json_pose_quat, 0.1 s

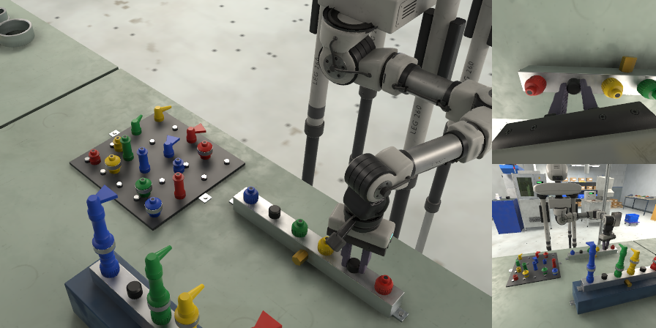R 595 302 50, 0 2 -100, 26 -97 -2, 24. Base. Camera 1262 645 966, -54 -51 -67, -69 73 0
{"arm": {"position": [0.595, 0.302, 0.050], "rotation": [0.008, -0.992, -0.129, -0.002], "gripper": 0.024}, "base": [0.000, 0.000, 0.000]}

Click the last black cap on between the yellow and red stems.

{"arm": {"position": [0.595, 0.301, 0.033], "rotation": [0.005, -0.992, -0.130, 0.004], "gripper": 0.001}}
